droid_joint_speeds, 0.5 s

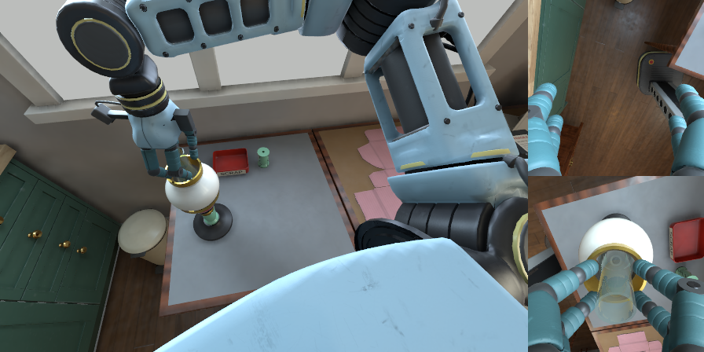R joints 119 18 -101 99 117 -84 109, 402 -3 311, 0 0 -100, 85 -53 0, 33, tips 19 -24 131, 19 24 131, -19 24 131, -19 -24 131. L joints 29 134 -12 101 -47 102 -90, 299 458 461, 0 0 -100, 0 -100 0, 112, tips 19 66 131, 19 -66 131, -19 -66 131, -19 66 131. Torso joints 752. Base. Head -28 56. Camera 115 -32 621, 49 -27 -83, -47 -88 0

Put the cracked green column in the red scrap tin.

[0.16, 0.00, 0.12, -0.20, 0.17, -0.25, -0.12, 0.60, 0.000, -0.013, 0.000, 0.000, 0.014, 0.000, 0.000, 0.012, 0.000, 0.000, -0.014, 0.000, 0.00, 0.00, -0.01, 0.01, 0.00, -0.01, 0.00, 0.00, 0.000, 0.000, 0.000, 0.000, 0.000, 0.000, 0.000, 0.000, 0.000, 0.000, 0.000, 0.000, 0.002, 0.000, 0.000, 0.000, 0.00, 0.00]
